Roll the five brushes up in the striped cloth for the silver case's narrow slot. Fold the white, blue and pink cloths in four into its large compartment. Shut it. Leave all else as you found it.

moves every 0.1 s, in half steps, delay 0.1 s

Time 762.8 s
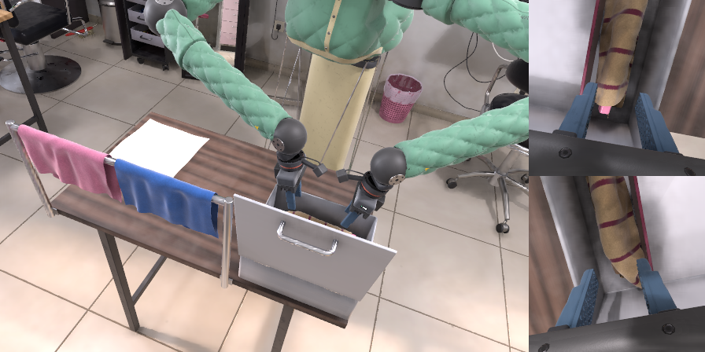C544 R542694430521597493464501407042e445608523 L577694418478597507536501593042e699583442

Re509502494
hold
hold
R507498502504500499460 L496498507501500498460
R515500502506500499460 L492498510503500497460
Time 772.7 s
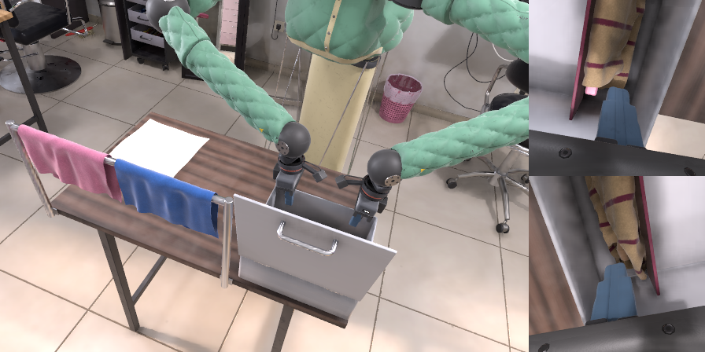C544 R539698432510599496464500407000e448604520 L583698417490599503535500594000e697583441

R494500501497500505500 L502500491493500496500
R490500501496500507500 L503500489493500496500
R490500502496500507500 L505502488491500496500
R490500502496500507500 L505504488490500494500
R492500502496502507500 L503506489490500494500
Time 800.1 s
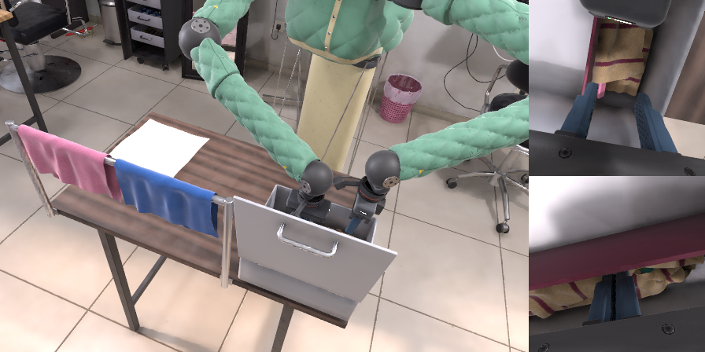C544 R551715424502600507407500536002e470618510 L580697414490599504535500594040e695583439

hold
hold
hold
hold
hold
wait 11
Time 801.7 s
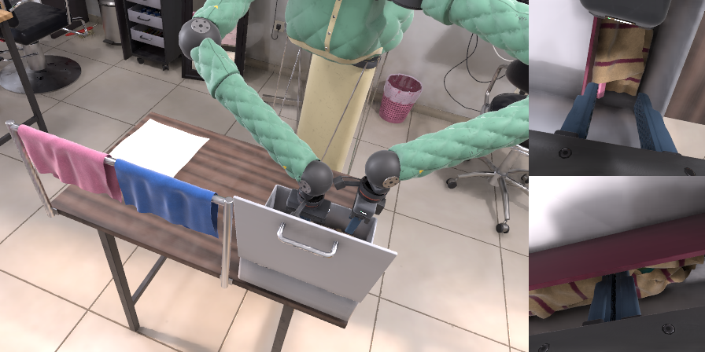C544 R551715424502600507407500536002e470618510 L580697414490599504535500594040e695583439

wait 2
R499492504
R500488506
R500488508500498500500
R500492508501496498500
R501494510503496497500
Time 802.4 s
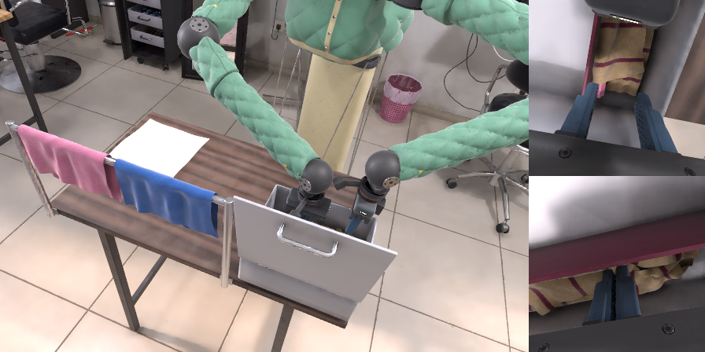C544 R551714425502600507406500535002e469617510 L580697414490599504535500594040e695583439

R501494510503496497500
R502494510503496497500
R501496510504496499500
R501496512504496499500
R502496514503494497500
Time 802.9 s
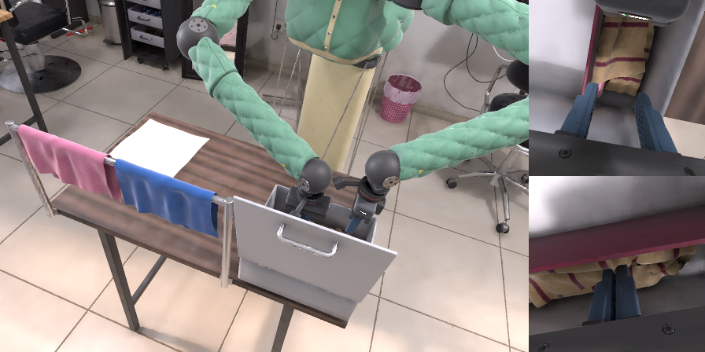C544 R551714427504599511405500531002e468618511 L580697414490599504535500594040e695583439

R502496516
R502498516502498500500
R503498518
R502498516
R502498514e509502496
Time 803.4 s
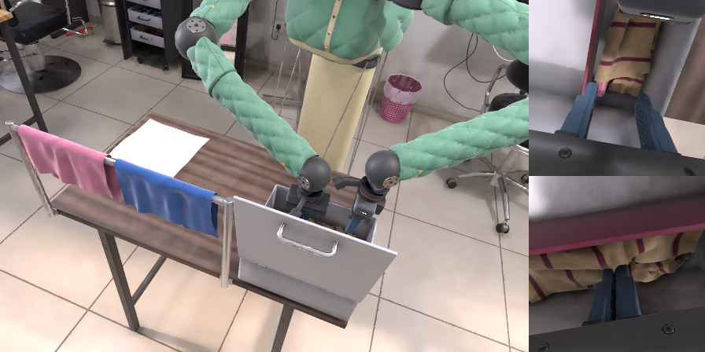C544 R552714430505599513404501529002e467619512 L580697414490599504535500594040e695583440

R503498512
hold
hold
hold
hold
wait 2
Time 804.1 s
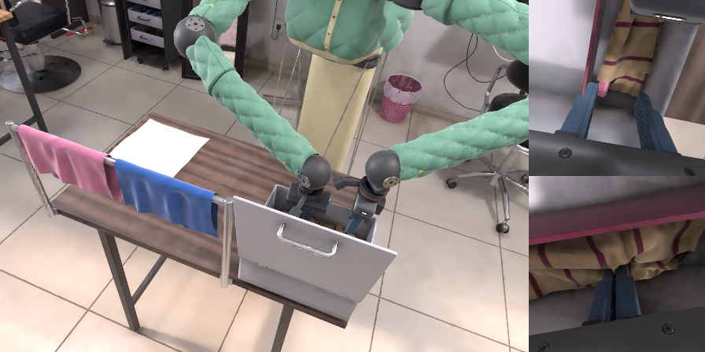C544 R552714432505599513404501529002e466618512 L580697414490599504535500594040e695583440

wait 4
R499496504500500500514
hold
hold
R500498502
hold
hold
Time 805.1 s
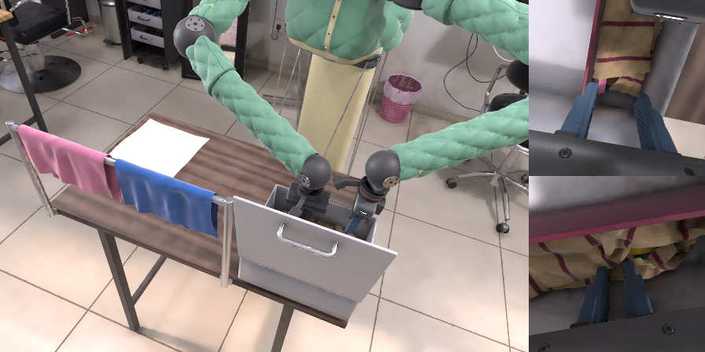C544 R552714432505599513404501529016e466618512 L580697414490599504535500594040e695583440

hold
hold
hold
hold
hold
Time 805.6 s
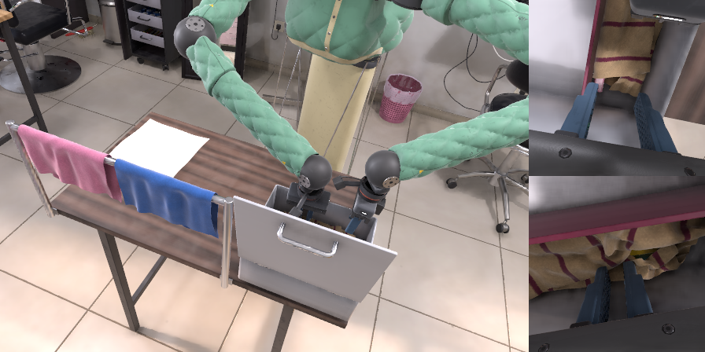C544 R552714432505599513404501529016e466618512 L580697414490599504535500594040e695583440

R499484502
R498472500
R498460499
R497456497
R496452493496502501500
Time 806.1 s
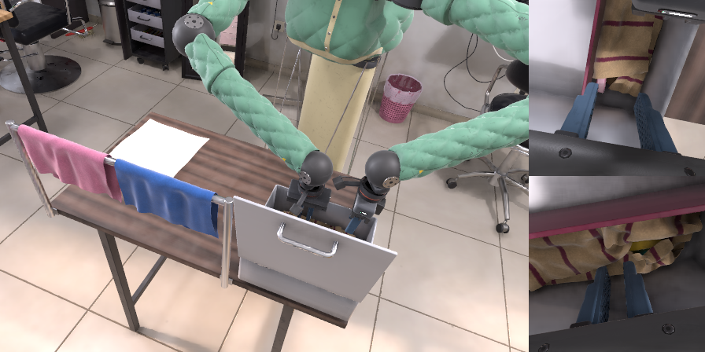C544 R552711432505599513404501529016e465616512 L580697414490599504535500594040e695583440

R491454490492504502500e502476491
R486454485489506505500
R481456482489506505500
R479462483491506504500
R477464481491506504500
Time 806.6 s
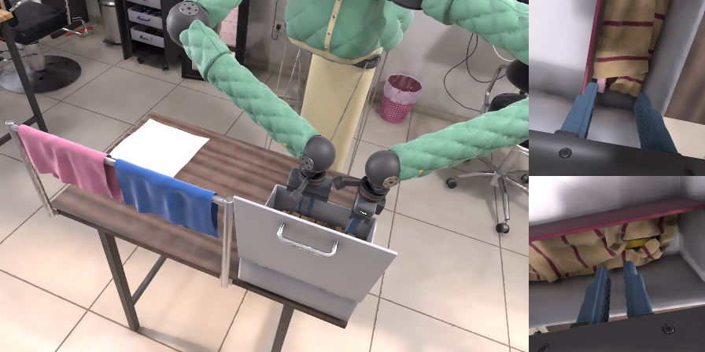C544 R549698428503600506405500532016e462608511 L580697414490599504535500594040e695583440

R482474486492504502500
R487482491494502501500
R493488496
hold
hold
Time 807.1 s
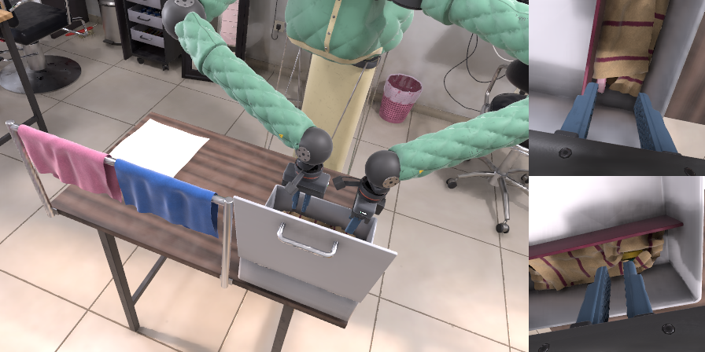C544 R545693424500600500406500535016e459604512 L580697414490599504535500594040e695583440

R499498504498494500512 L502496501500500498460
R497498505498488500500 L504498501499500496500
R495498505500482500500 L506498500497500495500
R495498505500476500500e509500496 L508498498497500495500
R496498507500472500500 L509498496498500492500
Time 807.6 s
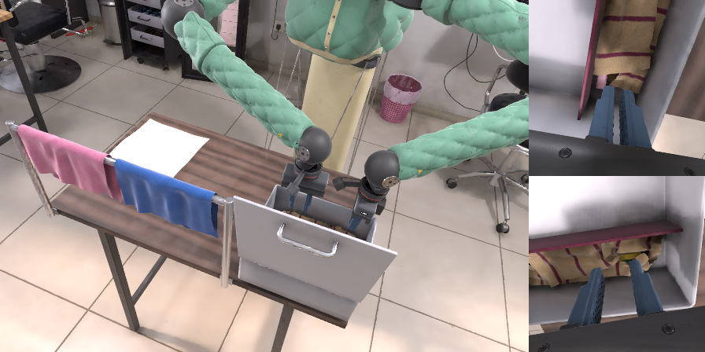C544 R544693424500600500403500526028e459604512 L581697414493600502535500594000e695583439

R494498508500468500500 L511500495498500490500
R494502508500464500500 L511504495496500491500
R494502508500462500500 L511504493496500491500
R496502509500462500500 L513506493496500491500e476496486
R494502510500462500500 L513506493496500491500
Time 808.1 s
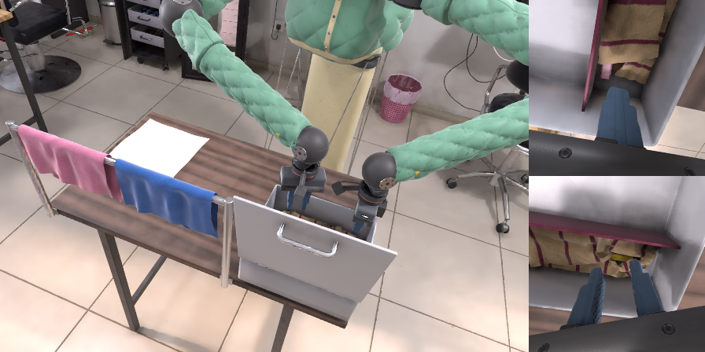C544 R543694425500600500400500494028e458603513 L584698412501600500535500594000e693583438

R494500508498462500500e509500494 L511506495496500491500
R494502508498462500500 L511508495498500490500
R496502507500462500500 L511510493495500489500
R496502509500462500500 L511512493495500489500
R494502508500462500500 L511514493496500491500
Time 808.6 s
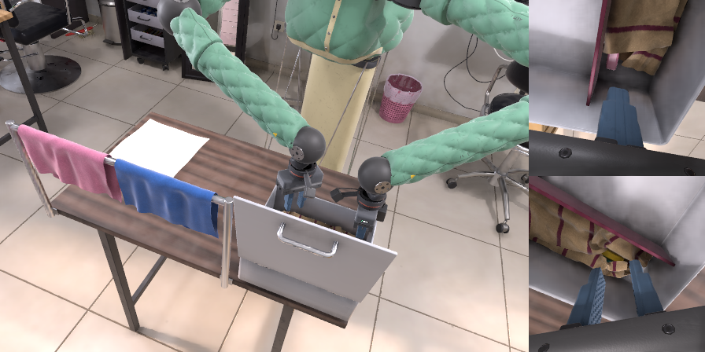C544 R542695426500600500407500463028e456602513 L587701409508600497535500594000e689582436

R494504508500462500500 L510516491496500491500
R494504508500462500500e511502493 L508518490496500491500
R494506508500462500500 L506520492498500490500
R494506508500462500500 L507522494498500492500
R496506507500464500500 L504524499497500495500
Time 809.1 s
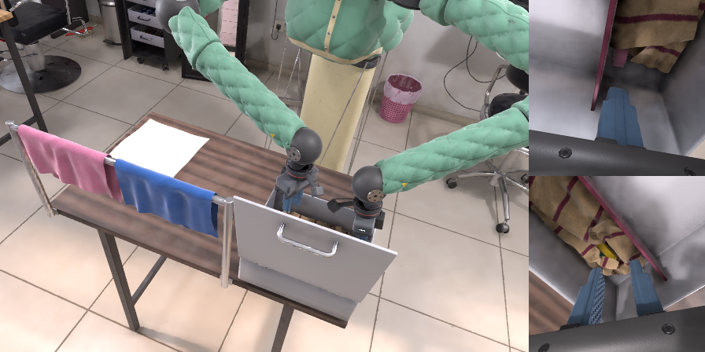C544 R540697428500600500428500431028e455601514 L590707406518598494535500594000e684584434

R496506507498464500500 L502524501e482524492
R496506507498468500500 L500520502e486528495
R496506507500470500500 L501518504e486524495
R495504505500474500500 L499516502e482516492
R495502505500478500500 L500514502e482512492
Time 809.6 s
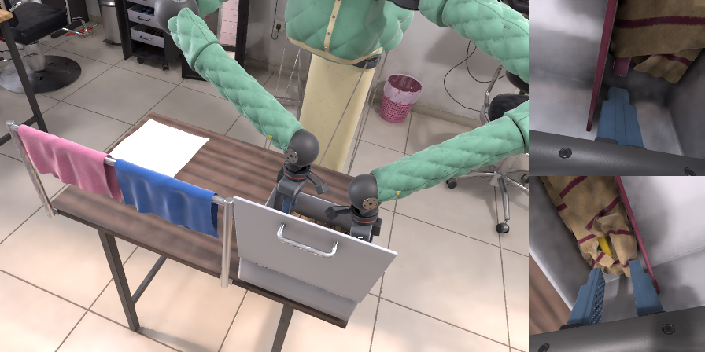C544 R539700429500600500452500412028e454602514 L590714406519598493535500594000e682588433

R497502505500482500500 L500510502e484512494
R499502504500486500500 L501508504
R499500504500490500500 L500504502
L500502502
hold
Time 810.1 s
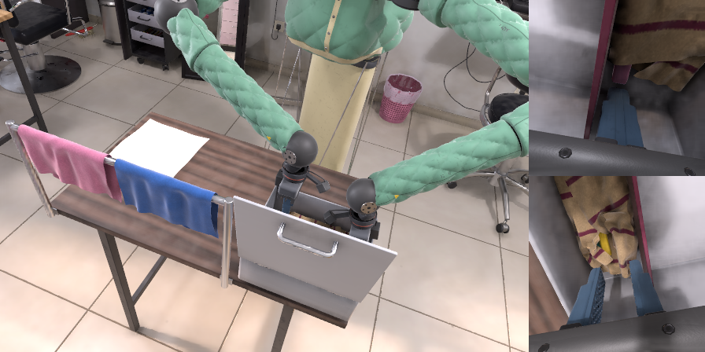C544 R538701429500600500464500407028e454602515 L590717406519598492535500594000e681590432

hold
hold
L497496505
L493496506
L489496507
L487496507
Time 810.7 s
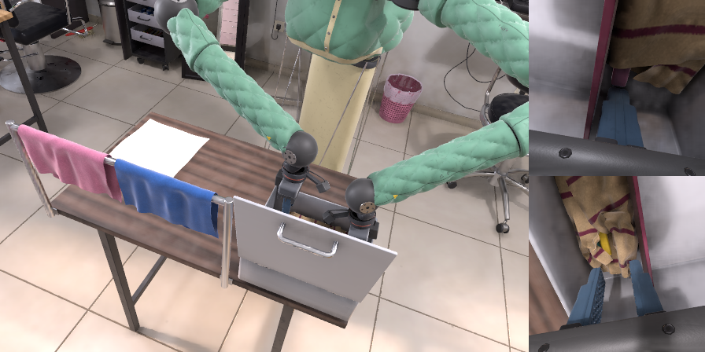C544 R538701429500600500464500407028e454602515 L589717406519598492535500594000e681590432

L485496508
L485496508
L487496507
L487496507
L487496507
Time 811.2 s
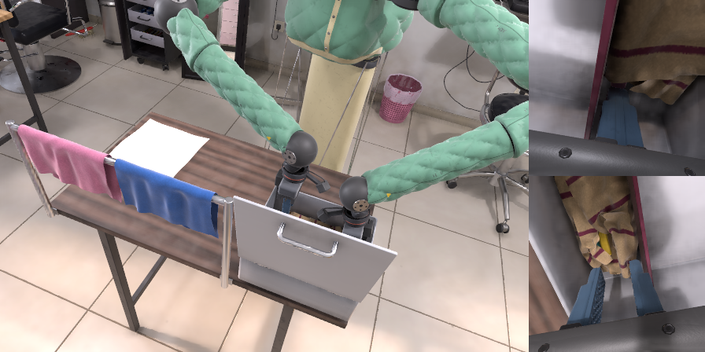C544 R538701429500600500464500407028e454602515 L586717407519598492535500594000e678591431

L487496507
L491496506
L493496506
hold
hold
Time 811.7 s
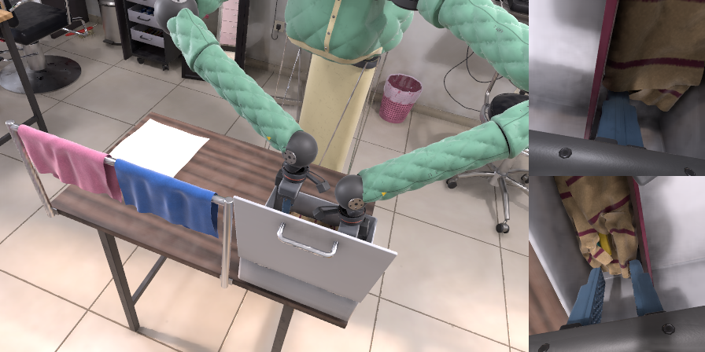C544 R538701429500600500464500407028e454602515 L583717408519598492535500594000e676591430

hold
hold
hold
hold
hold
R499502502 L502492501
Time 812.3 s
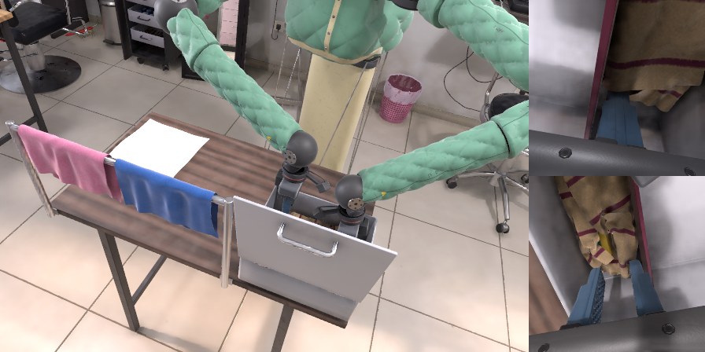C544 R538701429500600500464500407028e454602515 L583717408519598492535500594000e676591430

R500508502 L506486500
R500512502 L506480500
R500514502 L504474501500500502500
R500516502 L501472504501500504500
R500518502 L499472504503500503500
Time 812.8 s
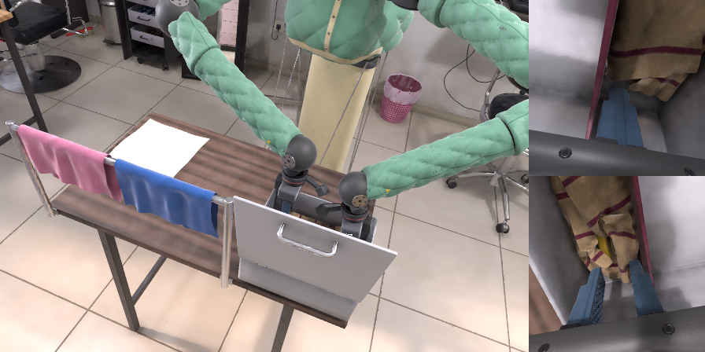C544 R538704429500600500464500407028e455604515 L584713408518598493535500594000e678590431

R500518502 L497472505503500505500e502488500
R499518502 L499470504501500506500e504488501
R500518502 L499470504501500506500
R500516502e519516493 L500472506501500506500
R500516502 L497472505501500506500
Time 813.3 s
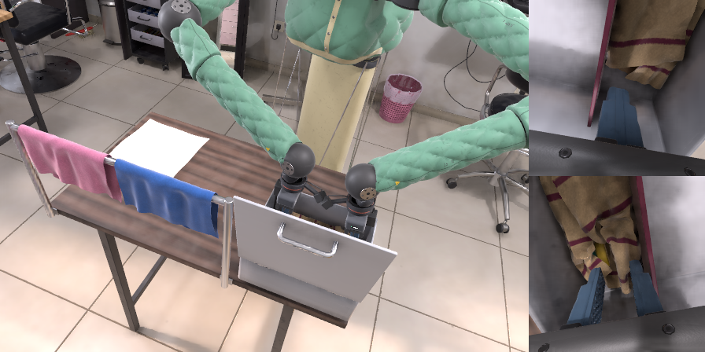C544 R538710429500600500464500407028e456608515 L584706409513599495535500594000e683587433

R500514502 L497474505501500504500
R500510502 L497480505503500503500
R500504502 L499486504
hold
hold
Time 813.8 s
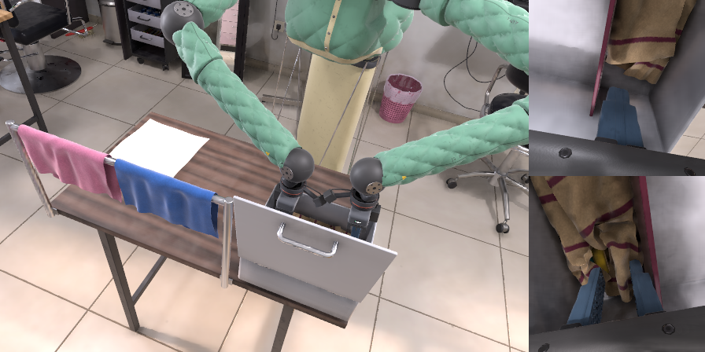C544 R539714429500600500464500407028e457610514 L583702409510599496535500593000e686585435

L499496504
hold
R499498502
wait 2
R500496502500498500497
hold
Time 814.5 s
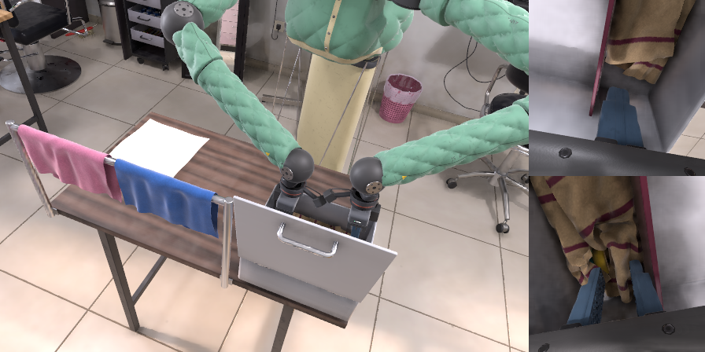C544 R538714429500600500464500407028e458610514 L583702409510599496535500594000e686585435

hold
R499496504498502500497
hold
R499496502500500500497
hold
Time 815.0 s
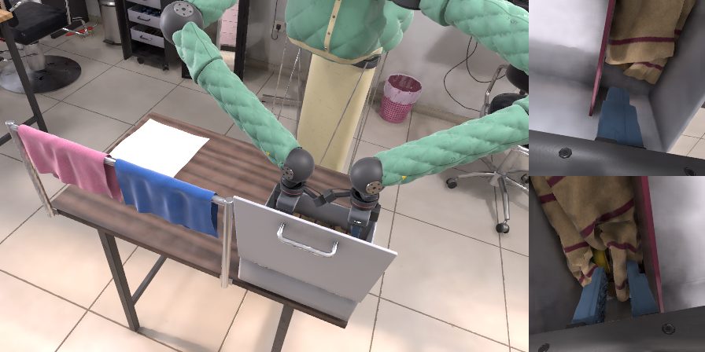C544 R538714429500600499464500407022e457610515 L583702409510599496535500594000e686585435

R500498502500500500497
hold
R501496504500500500497
hold
R499496502500500500497
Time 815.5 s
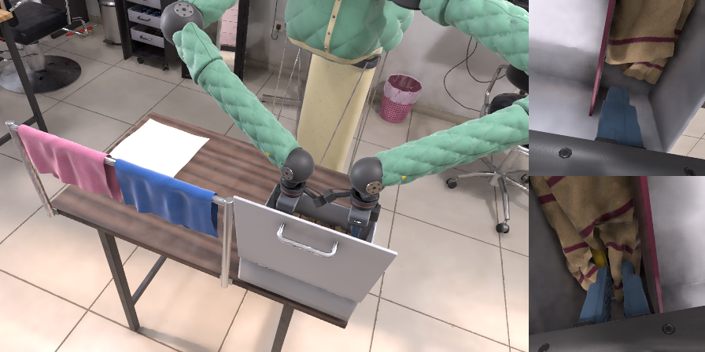C544 R539714429500600500464500407013e458610514 L583702409510599496535500594000e686585435

hold
R500498502500500500497
hold
R501496504498500500497
hold
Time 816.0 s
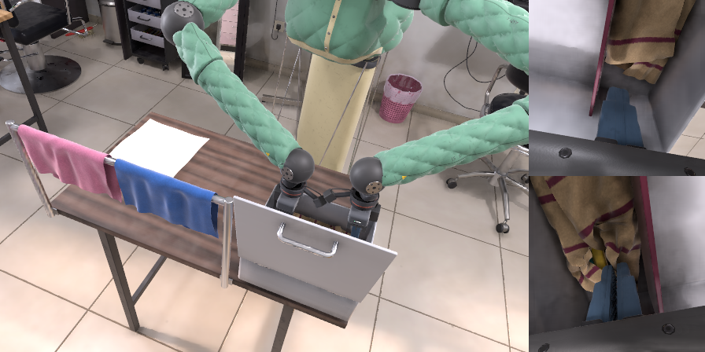C544 R539714429500600500464500407003e458610514 L583702409510599496535500594000e686585435

R499496502
hold
hold
R500498502500500500507
hold
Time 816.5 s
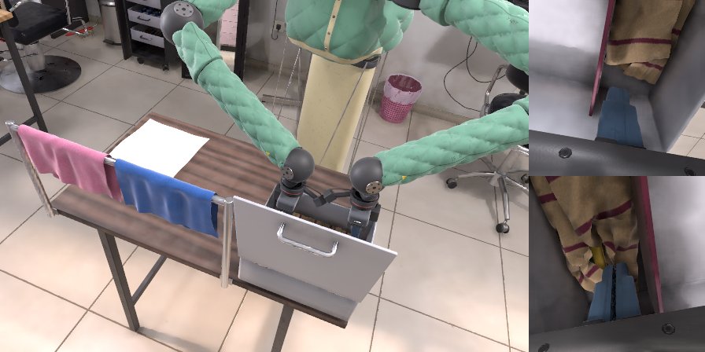C544 R538714429500600499464499407002e457610514 L583702409510599496535500594000e686585435

hold
hold
hold
hold
hold
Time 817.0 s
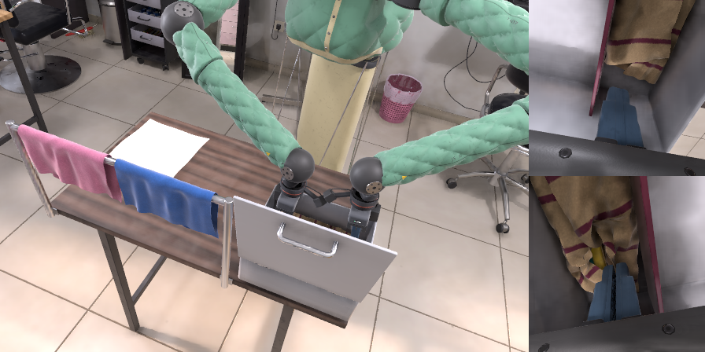C544 R539714429500600500464500407002e458610514 L583702409510599496535500594000e686585435

hold
hold
hold
hold
hold
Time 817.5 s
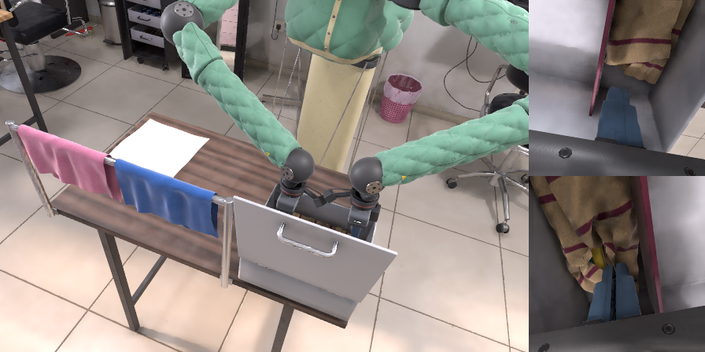C544 R539714429500600500464500407002e458610514 L583702409510599496535500594000e686585435

hold
hold
hold
hold
hold
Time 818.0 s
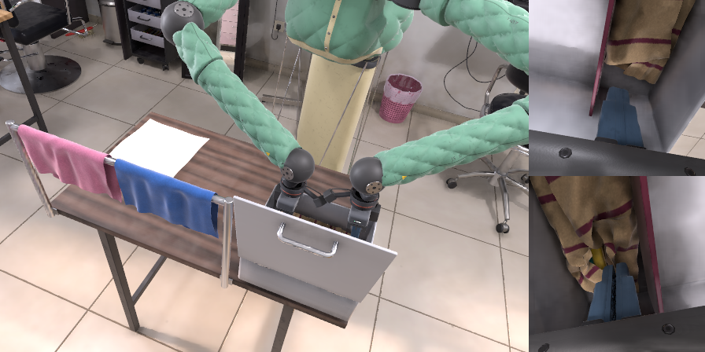C544 R539714429500600500464500407002e458610514 L583702409510599496535500594000e686585435

hold
hold
hold
hold
hold
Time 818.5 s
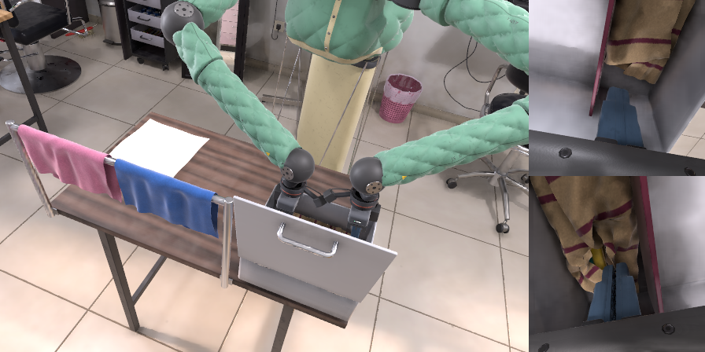C544 R539714429500600500464500407002e458610514 L583702409510599496535500594000e686585435

hold
hold
hold
hold
hold
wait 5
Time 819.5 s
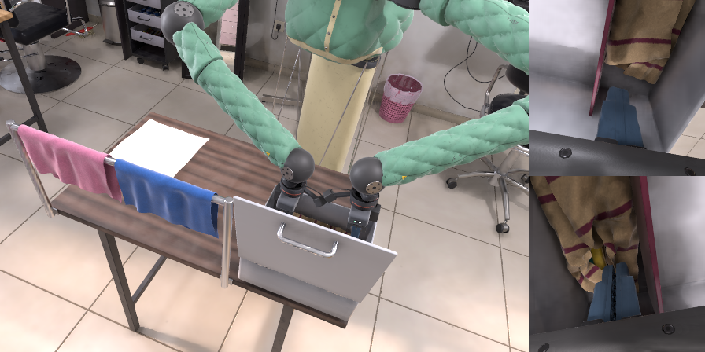C544 R539714429500600500464500407002e458610514 L583702409510599496535500594000e686585435

hold
hold
hold
hold
hold
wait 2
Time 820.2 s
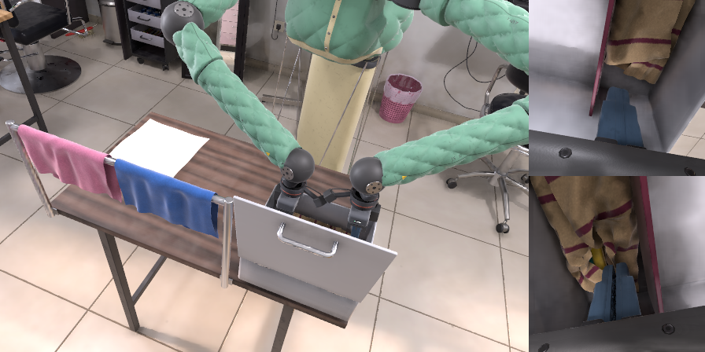C544 R539714429500600500464500407002e458610514 L583702409510599496535500594000e686585435

hold
hold
hold
R500490506502500500500
R500486508
R501482510504500499500
